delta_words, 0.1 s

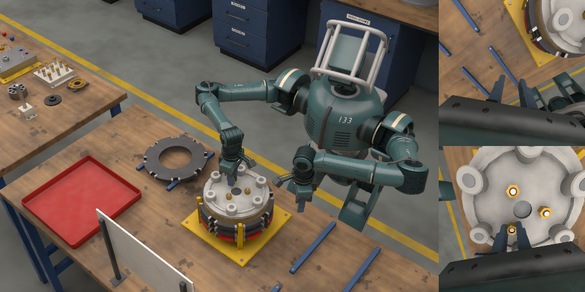R 6 1307 1238, 0 100 0, -44 0 -90, 18. L 224 1259 1077, 0 100 0, -4 0 100, 29. Base. Camera 1490, -2 68 74, 100 3 0

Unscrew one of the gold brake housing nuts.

R up 1 ccw 25 close 18 L right 0 B500500500
